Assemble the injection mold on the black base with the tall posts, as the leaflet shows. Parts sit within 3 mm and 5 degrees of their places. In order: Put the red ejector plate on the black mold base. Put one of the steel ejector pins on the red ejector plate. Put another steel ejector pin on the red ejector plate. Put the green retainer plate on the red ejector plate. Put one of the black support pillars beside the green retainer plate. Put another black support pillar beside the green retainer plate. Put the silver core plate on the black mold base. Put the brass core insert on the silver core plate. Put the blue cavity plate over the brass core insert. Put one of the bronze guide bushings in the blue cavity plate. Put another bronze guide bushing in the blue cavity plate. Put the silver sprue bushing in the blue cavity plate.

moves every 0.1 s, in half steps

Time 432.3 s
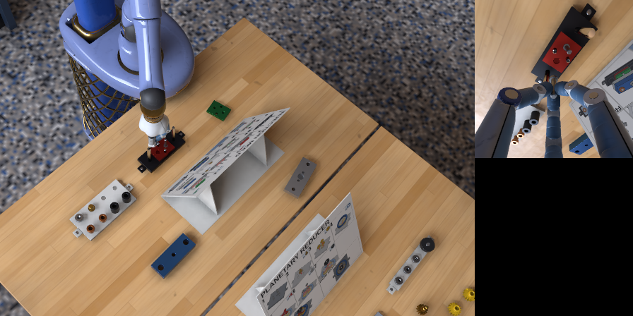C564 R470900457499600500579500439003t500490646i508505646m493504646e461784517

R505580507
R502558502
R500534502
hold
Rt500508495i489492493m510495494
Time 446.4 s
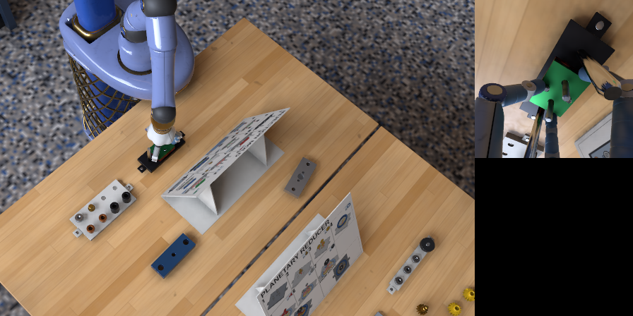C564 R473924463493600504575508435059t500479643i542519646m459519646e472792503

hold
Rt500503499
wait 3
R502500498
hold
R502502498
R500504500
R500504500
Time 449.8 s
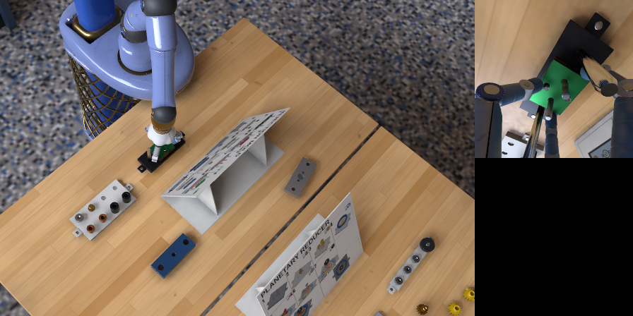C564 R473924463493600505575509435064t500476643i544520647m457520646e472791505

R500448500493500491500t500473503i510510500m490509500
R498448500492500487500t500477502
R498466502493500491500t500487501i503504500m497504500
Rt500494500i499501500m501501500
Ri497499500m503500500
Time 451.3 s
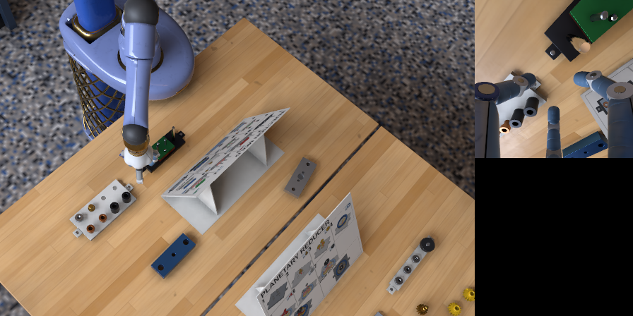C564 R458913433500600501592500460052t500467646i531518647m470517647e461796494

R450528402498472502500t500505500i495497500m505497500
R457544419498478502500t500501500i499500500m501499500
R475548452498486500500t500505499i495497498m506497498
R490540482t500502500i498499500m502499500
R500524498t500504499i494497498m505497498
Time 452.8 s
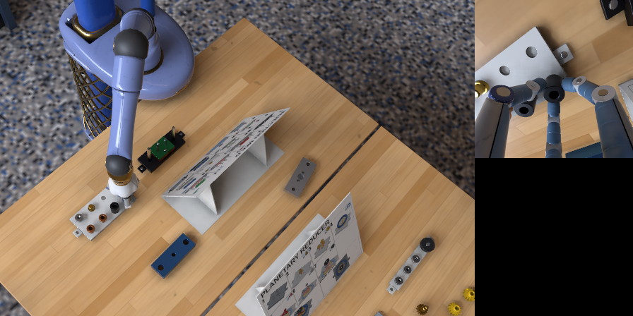C564 R449924416500600501597500476025t500480647i518510648m481511647e456808478

Rt500506497i492496496m507496497
Rt500511494i486492492m513492493
Rt500514494i483490491m517490491
R500496500t500513494
R500484500i484491491
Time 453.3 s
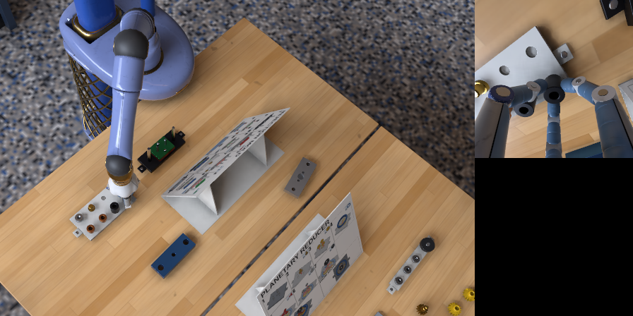C564 R449924416500600501597500476022t500482646i517509646m482510646e456808478

R504470503t500508496i489494494m511494494
R514452514
R530440531t500509496i488494494m512493494
R553440552t500510496i486493493m513492494
R571450569500498500500t500512495i484492492m515491492
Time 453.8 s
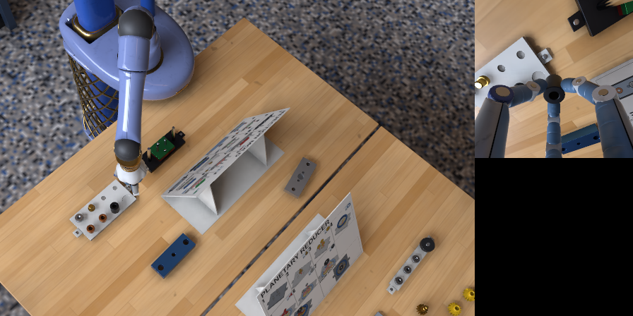C564 R457911424500600500597500476022t500482646i517509646m482510646e458800488

R579460582i484491491
R578466590m516491491
R571466597
R564468604502500500500
R551468609
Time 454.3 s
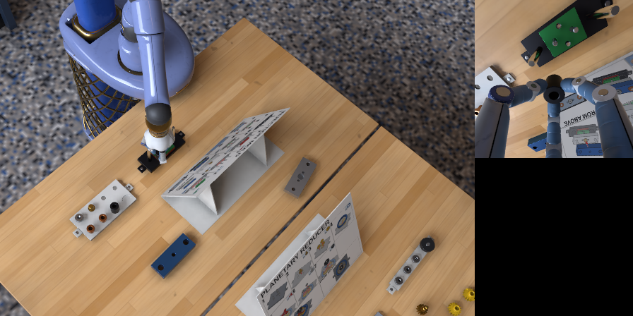C564 R474903446499600499597500477022t500482646i517509646m483510646e463787509

R542470611
R533476604
R527482591
R519496563
R511506538
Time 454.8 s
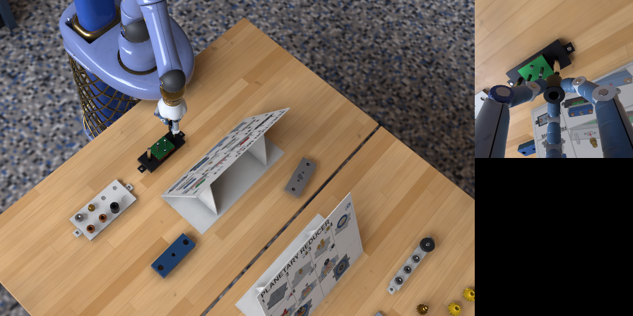C564 R483898471499600499597500477022t500482646i517509646m483510646e458781528

R506506517
Rt500512494i483492491m515491492
hold
hold
R498504500502500500500
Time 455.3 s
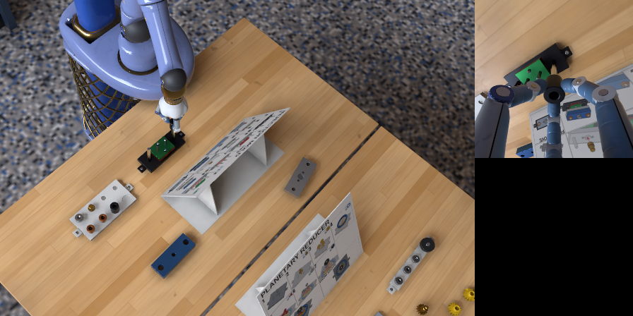C564 R484898473500600500597500477022t500482646i517509646m483510646e458781529

R498508500
R500510500
R500514500
R500522502
R500528500
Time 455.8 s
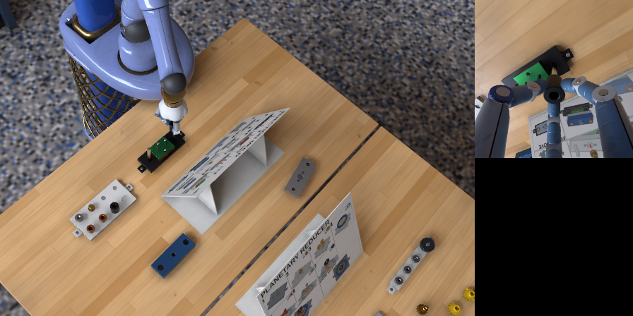C564 R484903473499600501597501477022t500482646i517509646m483510646e460782526

R500540500
R500552500
R500560500
R500558500500500500500
R500548500
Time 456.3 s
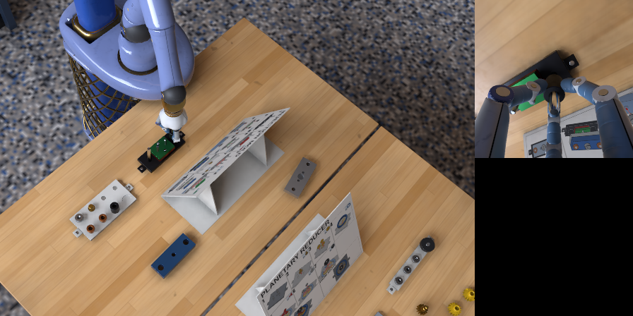C564 R484917473499600501597501477022t500482646i517509646m483510646e466786515

R500538500
R500524500
R500514500
R500508500
hold
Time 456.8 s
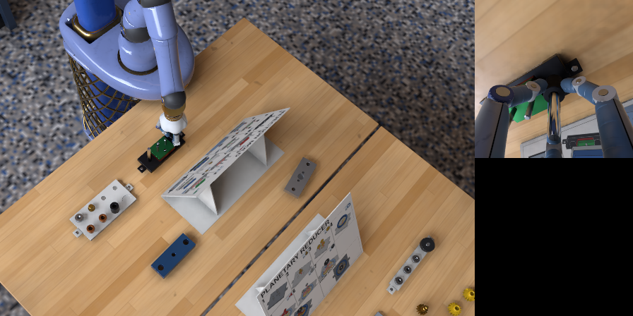C564 R484923473499600501597501477022t500482646i517509646m483510646e469788509

hold
R500502500t500509496i487494494m511493495
Rt500503499i495498499m504497499
R500500500t500499500i501500500m499500500
Rt500499500i501501500m499501500
R500498500t500498500i501501500m499501500
R500492500t500498500i502501500m498501500
R498474498t500494500i505503500m495503500
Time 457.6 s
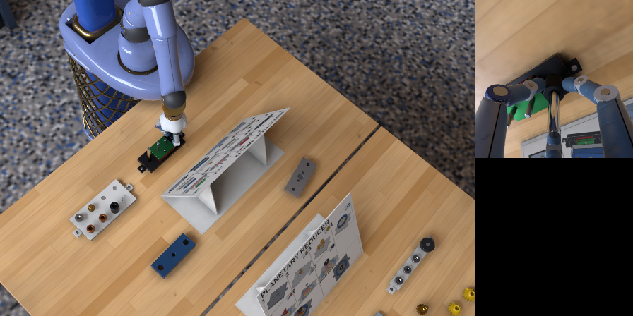C564 R484922473499600501597501477028t500479647i519511647m481511646e468788510

R499456490500502500500t500494500
R503438464500508500500m497502500
R508430434500512500500
R505438408500516500500i501501500
R498454391500520502500
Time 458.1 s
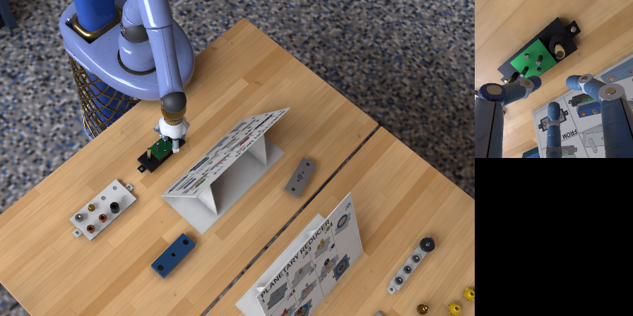C564 R485907460500600501595500469038t500473647i524513647m476514646e465786514

R476476385500524502500
R452492386500524500500
R429504393498524500500
R417514401498524500500
R410520410498526500500
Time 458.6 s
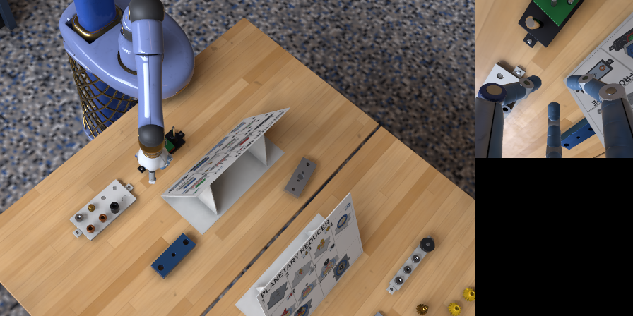C564 R471905431499600502586501449039t500473647i524514647m476514646e465794497

R405524415498524500500
R401532419496524499500e477548436
R402540423496524501500
R415552431498520502500
R429562445498516500500
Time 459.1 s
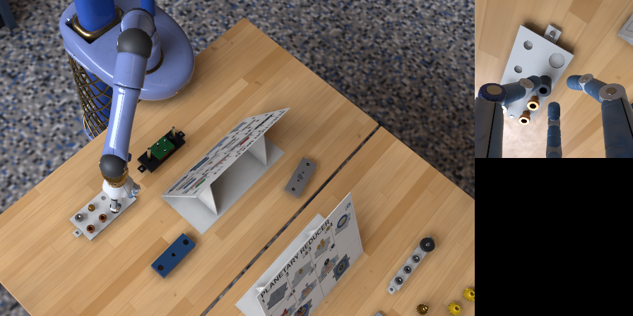C564 R444916410500600502573502431039t500473647i524514647m476514646e458808479

R456560467498510500500
R484546487
R498526498
hold
hold
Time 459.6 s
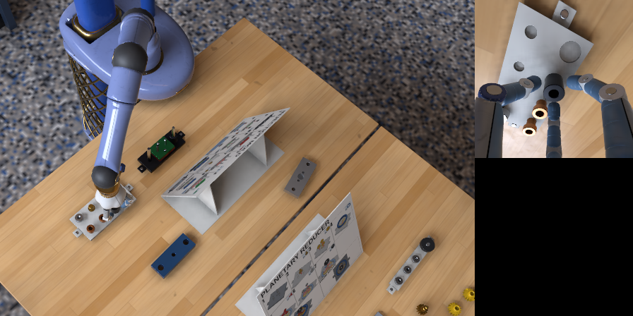C564 R440924407500600501570501429039t500473647i524514647m476514646e455815473

hold
hold
Rt500503500i497499500m502499500
Rt500505500i495497500m504498500
Rt500505500
Rt500505500i495497500m504498500
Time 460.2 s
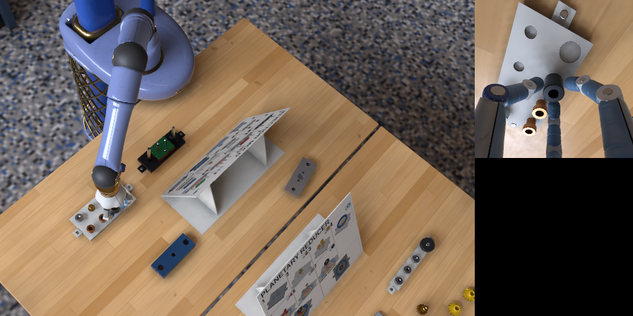C564 R440924407500600501570501429032t500476647i521512647m479513646e455815473

Rt500505500i495497500m504497500
Rt500499500i495497500
Rt500499499i500500499m504497500
Rt500502499i497498498m501500499
Rt500508498i491495496m507496497
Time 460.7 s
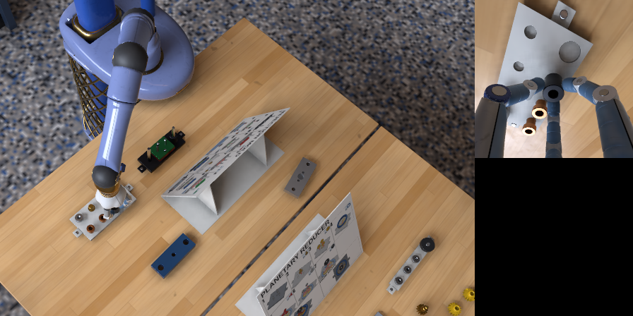C564 R440924407500600501570501429026t500478646i518510647m483510647e455815473

Rt500512496i486492494m511494494
R500498500m511493494
R500482502
R503464507498502500500
R514444528498508500500i487492493m512493494
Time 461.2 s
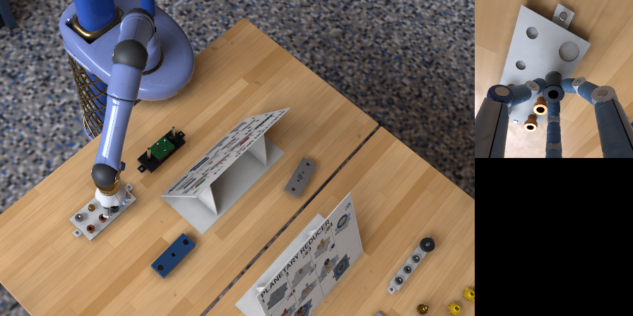C564 R441921407500600500570500429022t500480646i516510647m483509646e455813475

R529432553500514500500i488493494m511494495
R543430581502522500500i487492493
R556436603502528500500t500512495i485491492m513493494
R560446616502530500500t500513494i484491491m515492492
R562452618502530500500i483490490m515491492
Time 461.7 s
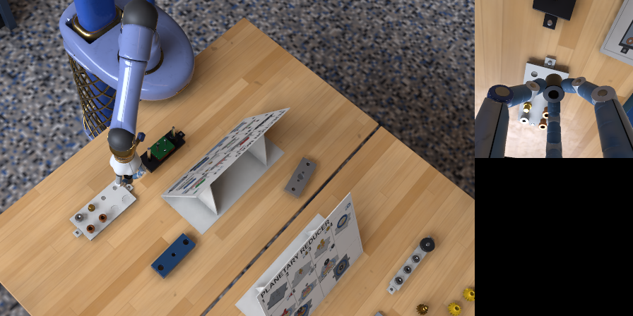C564 R451905426500600499557500418022t500481646i516510647m484510646e461794496

R558460612502530500500t500513494
R552468599502528500500
R540484575502520500500
R524498546504512501500
R511504520504506499500
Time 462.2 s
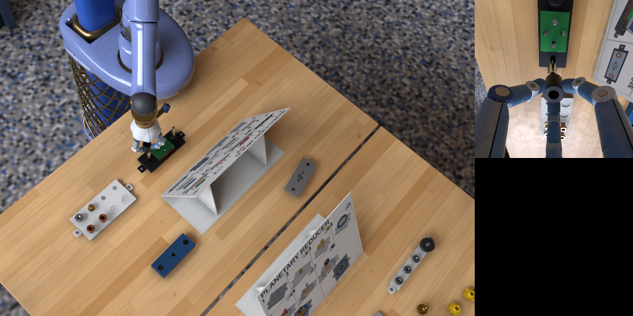C564 R464898450499600498537499407022t500481646i516510646m484510646e462785516

R503502507
hold
R500498500
hold
R500502500502500500500
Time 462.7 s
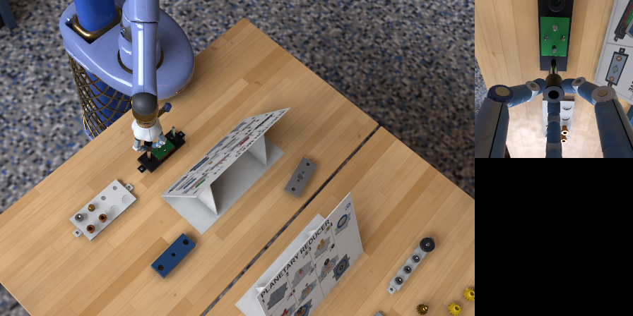C564 R465898452499600500535500406022t500481646i516510646m484510646e461785516

R500504502502500498500
R500510500
R500516500i483491491
R500522500
R500528500
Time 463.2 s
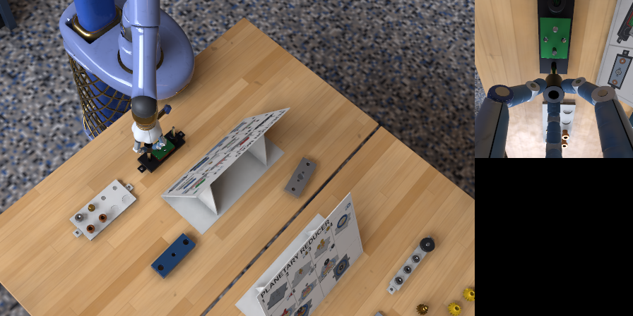C564 R465902452500600501535501406022t500481646i516510646m484510646e462786513

R500540500
R500552500
R500558500
R500558500
R500548500
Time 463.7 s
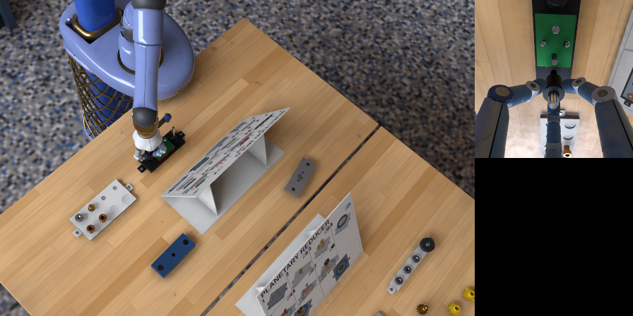C564 R465916452500600501535501406022t500481646i516510646m483509646e466790504

R500538500
R500524500
R500514500
R500508500
hold
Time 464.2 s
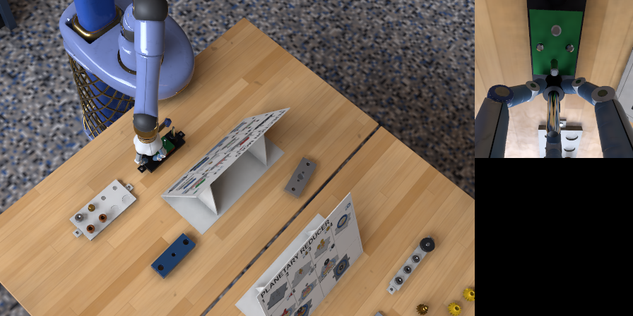C564 R465922452500600501535501406022t500481646i516510646m483509646e467793499

hold
R500500500t500514494m515493493
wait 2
R500500500t500507497i491495496m508496497
Rt500499500i500499500m500499500
Rt500499500i501500500m499500500
Rt500498500i501501500m499500500
R500498500t500498500i501501500m499501500
R500492500t500498500i502501500m498501500
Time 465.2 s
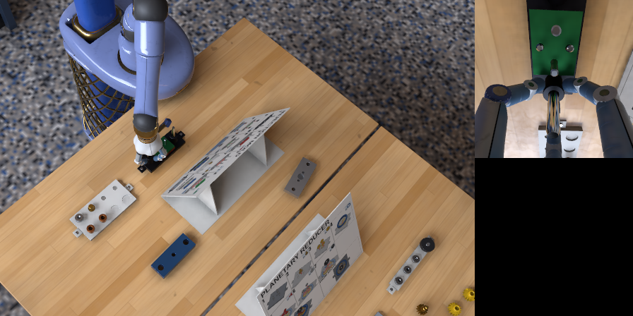C564 R465922452500600501535501406027t500478647i518511647m481511647e467793499

R500470500t500495500i505503500m495503500
R500446502
R500420502i504501500m497502500
R500404500500500502500
R500408498500500502500
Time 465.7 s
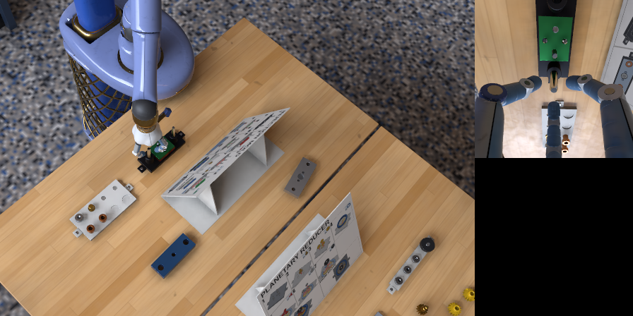C564 R465904452500600500535500406037t500473647i523513647m477513647e464787511

R500426498
R500458498
R500486500
R500498500500500500500
hold
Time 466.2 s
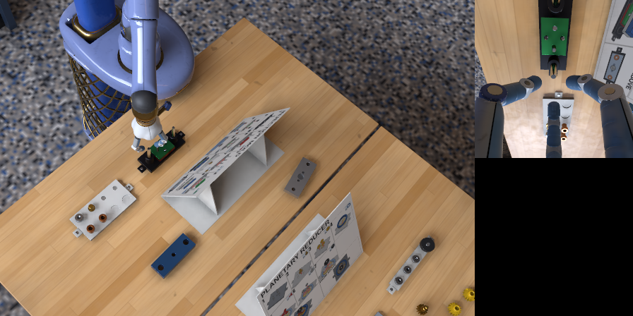C564 R465896452500600500535500406038t500473647i523513647m477513647e461784518

hold
B506506500
B516515499
B526524499
B533531499
